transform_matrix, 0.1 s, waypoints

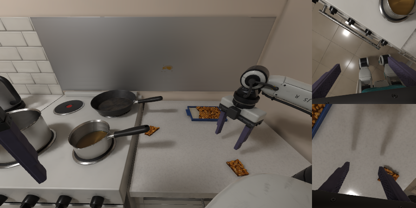R 233 -508 60, 1 -1 -100, -98 22 -2, 78. L 361 95 228, 0 0 -100, 0 -100 0, 128. Base. Head -39 32. Camera 139 -57 444, 66 -54 -53, -63 -78 0
right matrix: -0.222 -0.975 0.013 0.233 -0.975 0.222 -0.013 -0.508 0.010 -0.015 -1.000 0.060; gripper: 0.078
left matrix: 1.000 0.002 0.000 0.361 0.002 -1.000 0.000 0.095 0.000 0.000 -1.000 0.228; gripper: 0.128
base: 0.000 0.000 0.000
head: -0.682 0.553

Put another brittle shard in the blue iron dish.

right matrix: -0.404 -0.915 0.004 0.191 -0.915 0.404 -0.002 -0.480 0.000 -0.005 -1.000 0.059
left matrix: 1.000 0.002 0.001 0.361 0.002 -1.000 -0.001 0.095 0.001 0.001 -1.000 0.228
base: -0.001 0.000 -0.001
head: -0.678 0.554
